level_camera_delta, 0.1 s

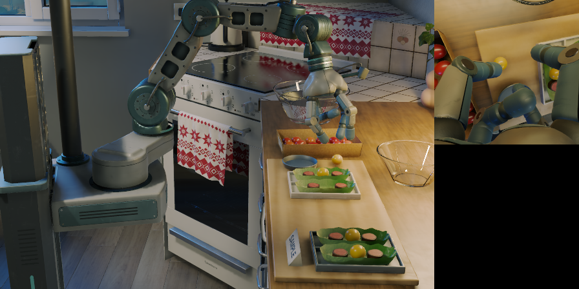R 280 478 1424, 18 94 -28, -84 0 -55, 29, tips 0 -22 157, 58 0 157, 0 26 158, 23 0 98. Base. Camera 566, 0 33 94, 100 0 0

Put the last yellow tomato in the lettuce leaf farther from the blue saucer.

R504500512501500500501t500500500i500500500m500500501r500500500 B500500500
